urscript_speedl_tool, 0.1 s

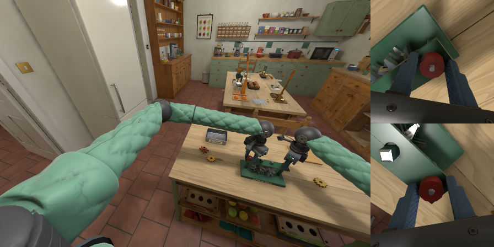R 538 584 420, 0 100 0, 76 0 65, 37. L 369 585 472, 0 100 0, -39 0 92, 37. Base. Camera 1499, 0 58 81, 100 1 0

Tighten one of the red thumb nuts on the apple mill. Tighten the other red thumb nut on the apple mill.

speedl(in_tool([0.000, 0.000, 0.000, 0.00, 0.00, -1.75]), a=5) # right
rq_move(169) # right
speedl(in_tool([0.009, 0.005, 0.001, 0.00, 0.00, -1.66]), a=5) # left
rq_move(169) # left
set_base([0.000, 0.000, 0.00])
